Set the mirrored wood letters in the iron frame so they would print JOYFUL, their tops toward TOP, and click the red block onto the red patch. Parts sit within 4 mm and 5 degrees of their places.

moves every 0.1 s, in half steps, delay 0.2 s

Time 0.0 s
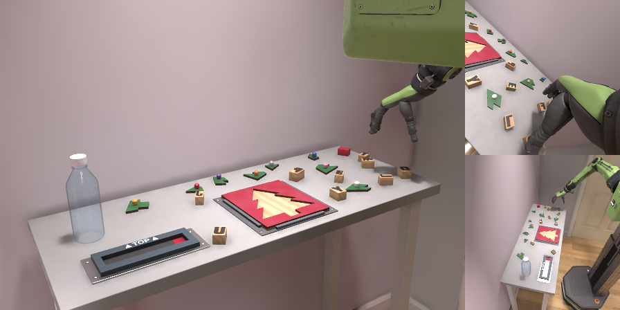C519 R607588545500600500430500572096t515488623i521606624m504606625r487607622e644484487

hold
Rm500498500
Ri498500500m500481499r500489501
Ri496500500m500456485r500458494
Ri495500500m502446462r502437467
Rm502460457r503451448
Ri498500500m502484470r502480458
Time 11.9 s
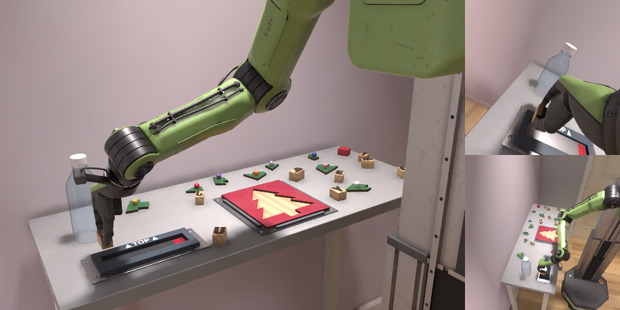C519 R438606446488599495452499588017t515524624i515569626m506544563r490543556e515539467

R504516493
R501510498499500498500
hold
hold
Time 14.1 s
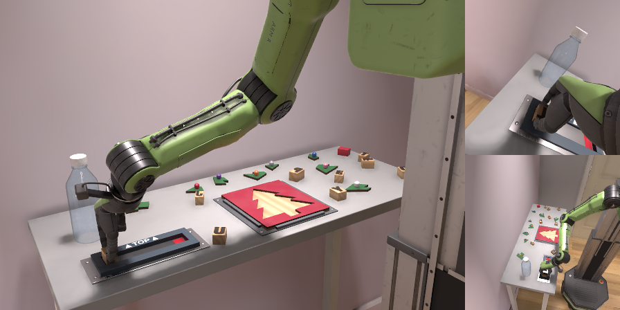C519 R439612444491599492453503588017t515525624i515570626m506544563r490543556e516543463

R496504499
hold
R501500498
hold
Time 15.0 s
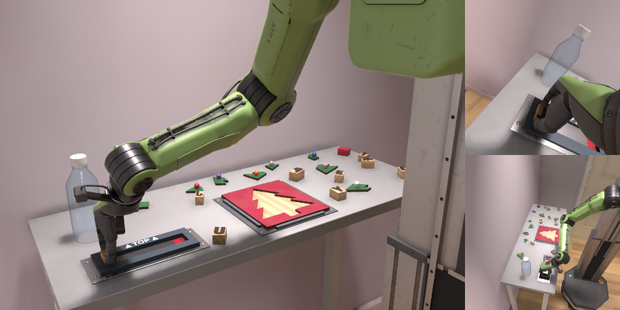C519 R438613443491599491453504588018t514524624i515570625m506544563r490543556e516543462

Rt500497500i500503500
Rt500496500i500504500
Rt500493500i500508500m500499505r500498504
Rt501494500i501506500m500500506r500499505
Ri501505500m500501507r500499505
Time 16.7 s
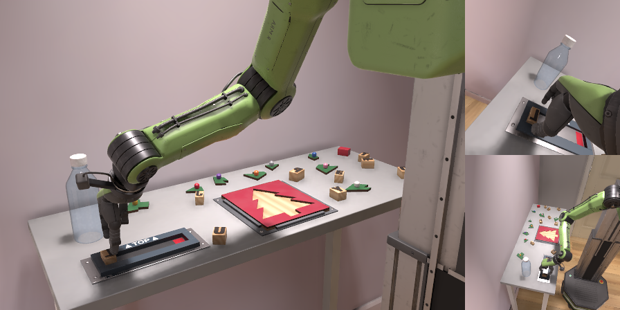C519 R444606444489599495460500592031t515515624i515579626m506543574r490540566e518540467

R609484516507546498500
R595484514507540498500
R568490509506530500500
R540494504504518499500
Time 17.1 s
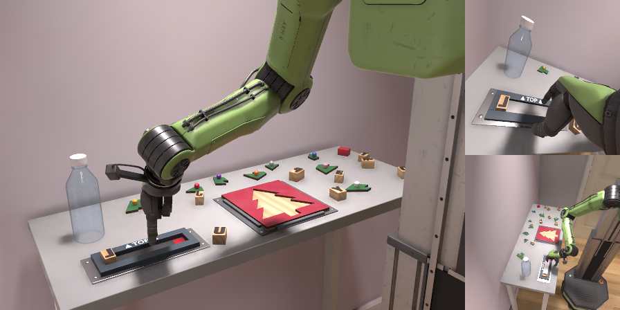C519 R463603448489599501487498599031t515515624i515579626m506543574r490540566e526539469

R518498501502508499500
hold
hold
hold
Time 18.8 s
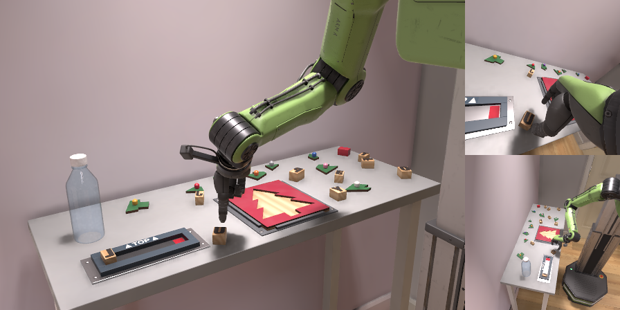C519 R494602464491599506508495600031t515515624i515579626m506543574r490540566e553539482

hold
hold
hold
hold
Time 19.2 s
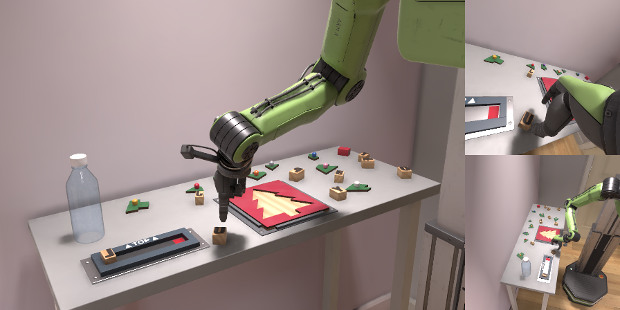C519 R495601465491599506508495600031t515515624i515579626m506543574r490540566e553539481

hold
R498508501
R493518502498500501500
R489530501496500501500
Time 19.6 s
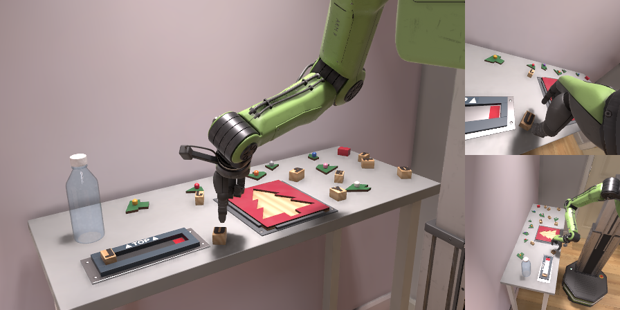C519 R494602465491599506508495600031t515515624i515579626m506543574r490540566e553539481

R487536501496498501500
R489536501496500499500
R493532502497500497500
R496528501497500497500
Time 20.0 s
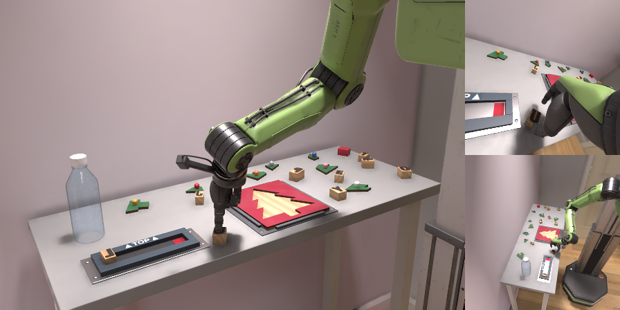C519 R492609465491600502508498600031t515515624i515579626m506543574r490540566e553541479

R498522499
R500514500
R500508500500500500500
hold
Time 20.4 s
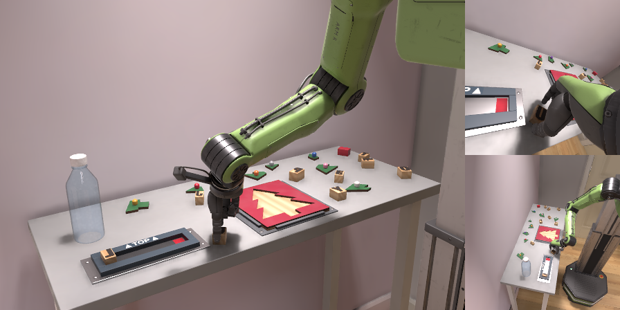C519 R492614465493600501508500600031t515515624i515579626m506543574r490540566e553543477

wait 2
Rt500505500i500495500
hold
Rt500505500i500495500
Rt500504500i500494500
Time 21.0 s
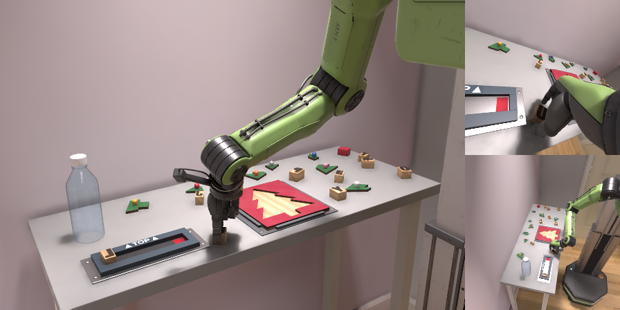C519 R491614465493600500508500600027t515517624i515576626m506543574r490540566e553543477

Rt500504500i500494500
Rt500504500i500494500
Rt500504500i500494500
R500500500500500500500t500503499i500496499
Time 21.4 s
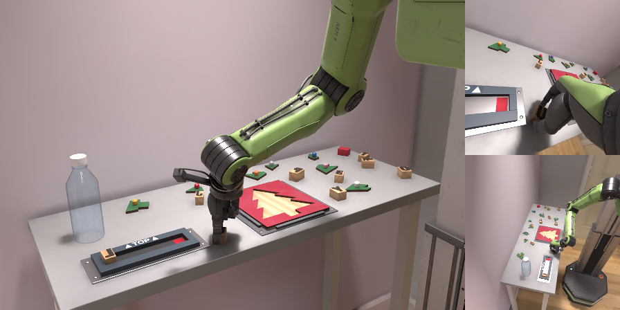C519 R491614465493600500508500600020t515522624i515571626m506543574r490540566e553543477

Rt500507499i501492498m500500498r500500498
Rt501512497i502488496m500500497r500500497
R500492500m500500497r500500497
R502480499502500501500t501513497m500500497r500500497
R501464498506498502500i501489498m500500497r500500497
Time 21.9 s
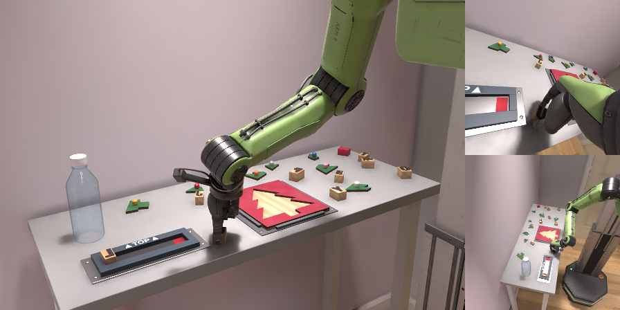C519 R491614466493600500508500600017t515523624i515568625m506543572r490540564e552543477

R494450498508496502500m500500497r500500497
R476450498505490503500
R449462499503480505500i501487497m500500497r500501497
R416474499501470504500
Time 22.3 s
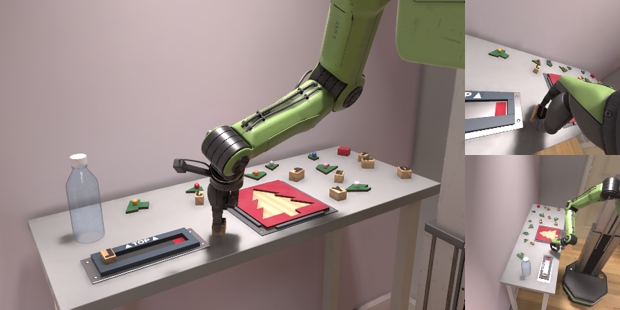C519 R491607465492600503507497600017t515524624i515568625m506543568r490540561e552541479

R385480499501460502500m500500497r500501498
R372488498502454501500
R377502497501458496500m500501498r500501498
R403512500502468494500
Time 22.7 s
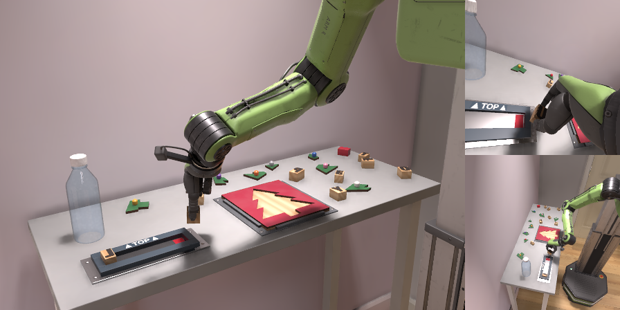C519 R471601465488599503482495598017t515524624i515568625m506543565r490541557e539539480

R436516500499480496500
R467512500499488498500
hold
hold
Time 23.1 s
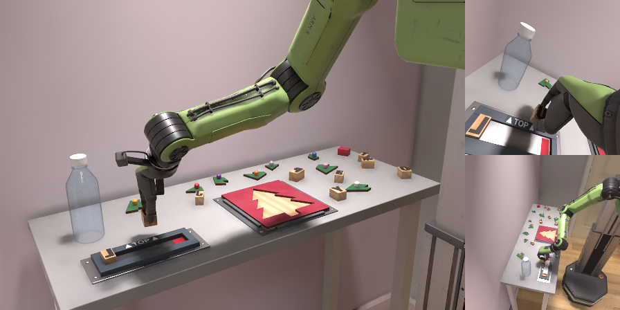C519 R453603465492600501462496592018t515524624i515568625m506544563r490542556e531542475

hold
R500500500
B500500505
B500500519
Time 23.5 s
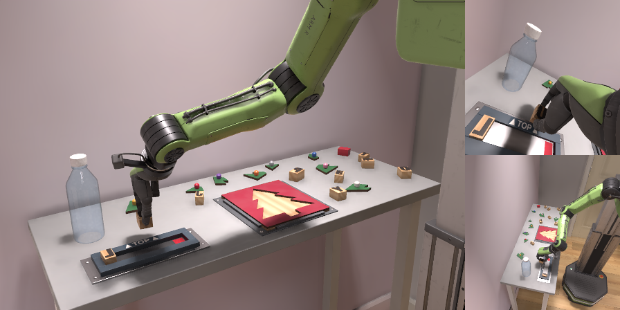C519 R453604465492600501461496592018t515524624i515568625m506544563r490542556e531541475

R499498498 B500500536
B500500546
Rt500511498m500501499r500501500 B500500542
B500500526
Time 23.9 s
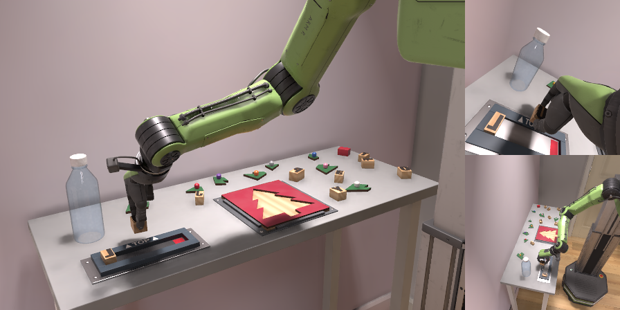C519 R449604458492600500456496590018t515524624i515568625m506544563r490542556e527542473

hold
R503500505
hold
hold
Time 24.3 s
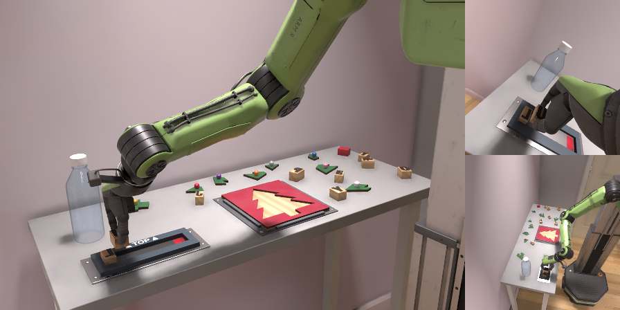C519 R444603446492600500449496586018t515523624i515568625m506545562r490543556e521542467

hold
hold
hold
R499504502
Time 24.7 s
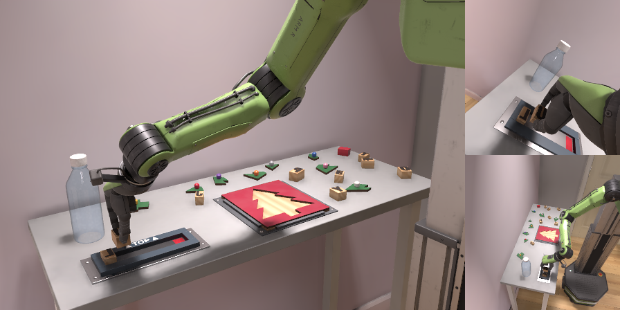C519 R444604447492600500449496586018t515523624i515568625m506545562r490543556e521541468

R499508504501500498500
R497514503
R498518501499500498500
R499520502
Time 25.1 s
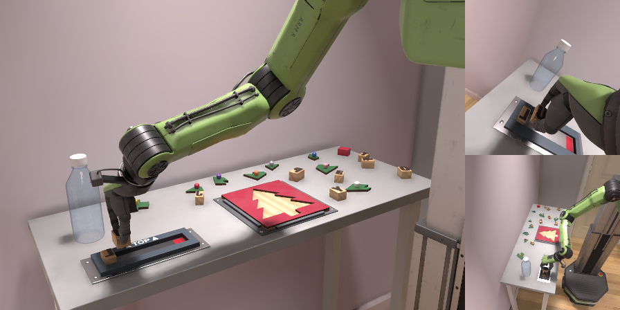C519 R444605448492600500449496586018t515523624i515568625m506545562r490543556e521542467

R502520501496500499500
R502518501
R500514500
R500508500
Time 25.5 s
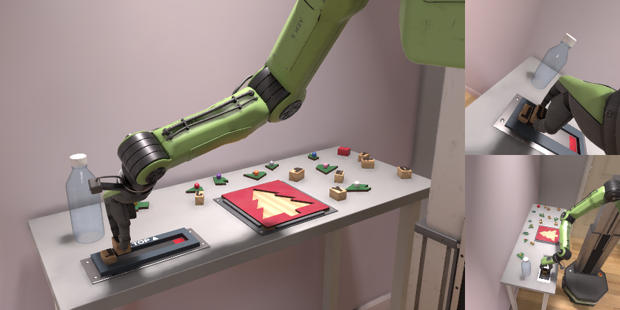C519 R444609448493600498449498586018t515523624i515568625m506545562r490543556e521543466

R500506500500500500500
R501504498
R503502497500500500500
R503502495
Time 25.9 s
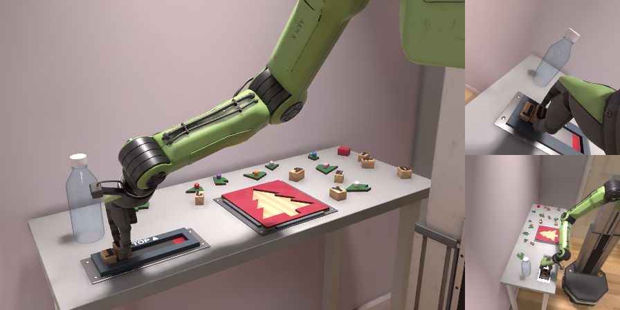C519 R444611448494600497449499586018t515523624i515567625m506545562r490543556e522543465

R502504494498500499500
R497504495
R496506499
R496508499
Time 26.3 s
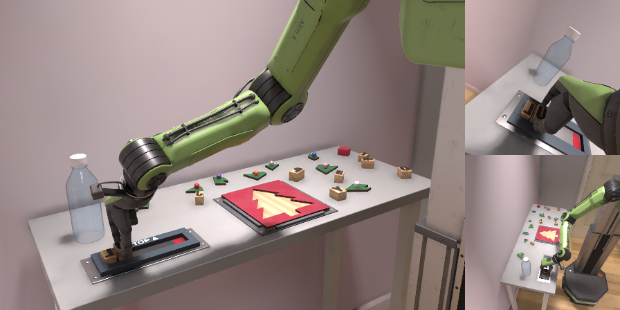C519 R444611447494600497449500586018t515523624i515568625m506545562r490543556e522544465

R494508498
R494506498
R498504499500500500500
hold
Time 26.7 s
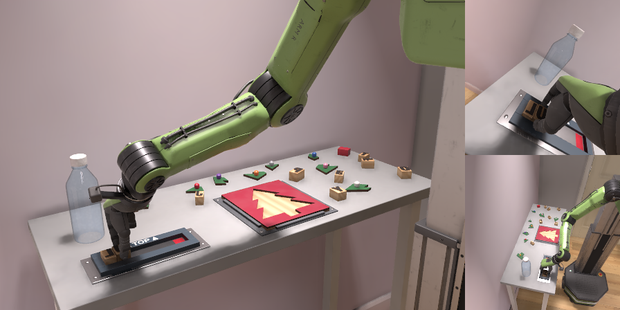C519 R443613447494600496449501586018t515523624i515568625m506545562r490543556e521545464

hold
Rt500506499i501494499
R498498499t499500500i500499500
Rt500498500i500501500
Rt500497500i500503500
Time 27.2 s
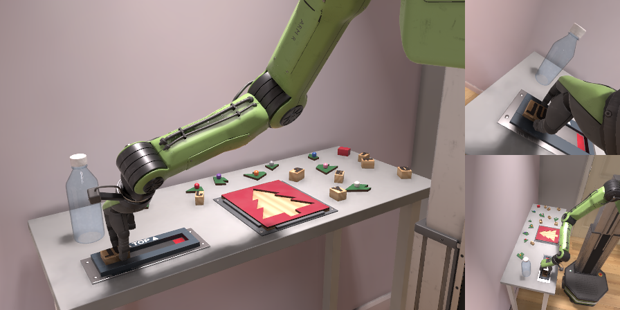C519 R443613447495600496449501586019t515523624i515568626m506545562r490543556e521545463

Rt500497500i500504500
Rt500493500i500509500m500499503r500499502
Rt501495500m500499506r500498506
Rt501497500r500497507
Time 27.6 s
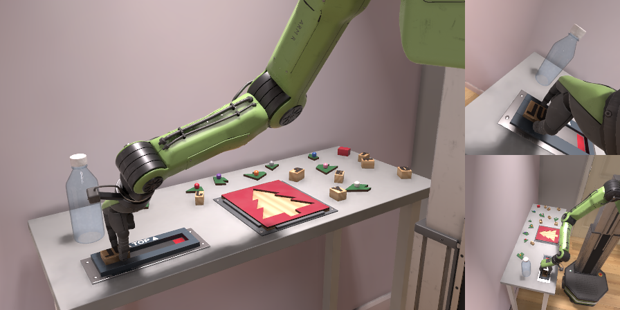C519 R443613447494600496449501586025t514519624i514572626m506545562r490543556e521545463

Rm500500506r500498506
Rm500500506r500499504
Rm500499505r500500503
Ri501500500
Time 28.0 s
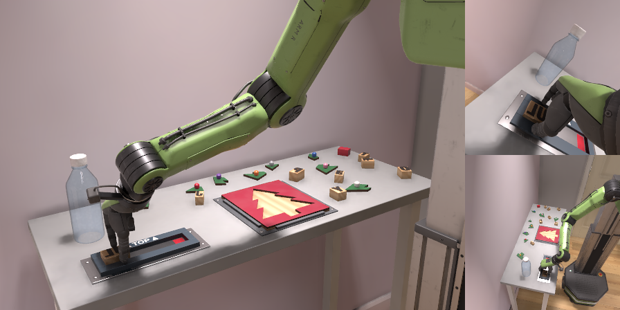C519 R443613447494600496449501586031t515515624i514578626m506544569r490540563e521545463

R502492499m500500501
R502482499502500501500
R500474500504496501500
R498468499505492503500
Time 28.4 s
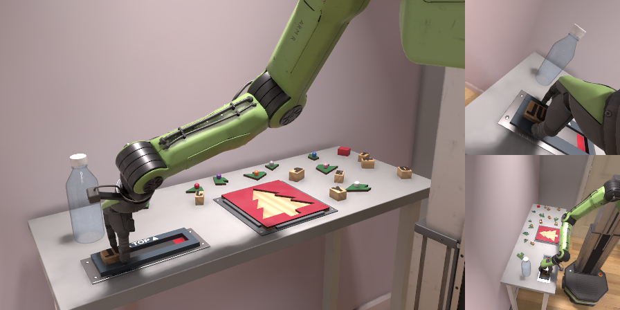C519 R443613447494600496449501586031t515515624i515578626m506543574r490540566e521545463

R498468501505482503500
R495472505507464504500
R498478506509446504500
R505478505514430504500
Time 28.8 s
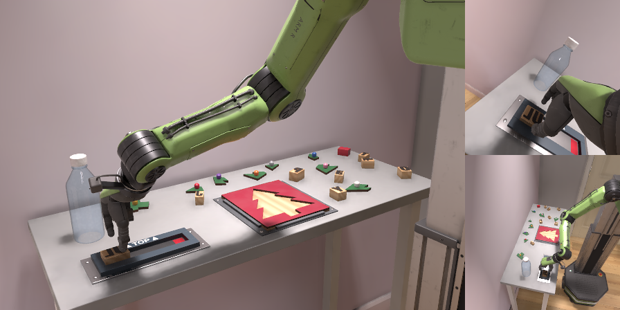C519 R443606447493600499444497582031t515515624i515578626m506544574r490540566e521542467

R514478502516422500500
R526482496519418497500
R538488496520418493500
R550496497521418489500
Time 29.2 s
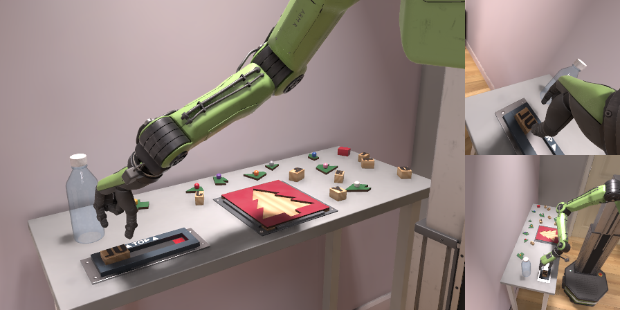C519 R443601448490599504412490547031t515515624i515578626m506544574r490540566e523530480

R558502499521424485500
R562506502519434484500
R553506503514450485500
R538504504509466488500
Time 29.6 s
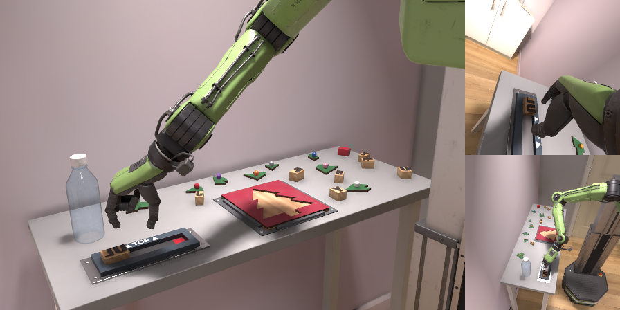C519 R453600448493599515401494489031t515515624i515578626m506544574r490540566e521513491

R524502502504482493500
hold
hold
R499498502500500500500
